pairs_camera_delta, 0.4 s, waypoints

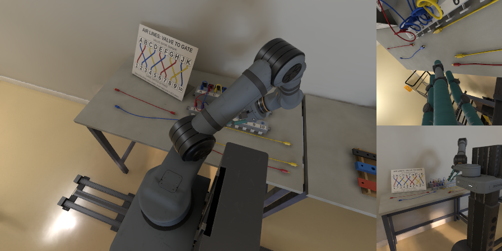R 141 -23 838, -69 27 68, 71 45 54, 30. Base. Camera 801, 0 -57 -82

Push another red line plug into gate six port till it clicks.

position x=-17 y=+115 z=+11 rotation rx=+0.7 ry=-13.3 rz=+19.9
